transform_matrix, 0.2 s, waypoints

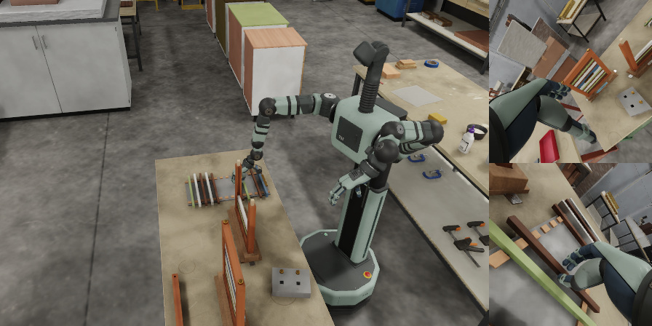R 469 -404 33, 2 -1 -100, 95 -33 2, 15, tips 12 26 104, 20 53 105, 5 54 105, -8 34 55. L 540 381 576, 0 0 -100, -95 33 1, 81, tips 13 10 103, 18 -89 104, 3 -89 105, -11 -90 102. Base. Camera 1321 995 1422, -43 -67 -61, -85 53 2
right matrix: 0.326 0.945 0.016 0.469 0.945 -0.326 -0.009 -0.404 -0.003 0.018 -1.000 0.033; gripper: 0.015; thumb: 0.012 0.026 0.104; index: 0.020 0.053 0.105; middle: 0.005 0.054 0.105; ring: -0.008 0.034 0.055
left matrix: -0.327 -0.945 -0.005 0.540 -0.945 0.327 0.003 0.381 -0.001 0.005 -1.000 0.576; gripper: 0.081; thumb: 0.013 0.010 0.103; index: 0.018 -0.089 0.104; middle: 0.003 -0.089 0.105; ring: -0.011 -0.090 0.102
base: 0.000 0.000 0.000

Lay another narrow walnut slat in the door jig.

right matrix: 0.326 0.945 0.016 0.468 0.945 -0.326 -0.009 -0.404 -0.004 0.018 -1.000 0.024; thumb: 0.012 0.025 0.104; index: 0.020 0.054 0.105; middle: 0.005 0.053 0.105
left matrix: -0.327 -0.945 -0.005 0.539 -0.945 0.327 0.003 0.381 -0.001 0.006 -1.000 0.576
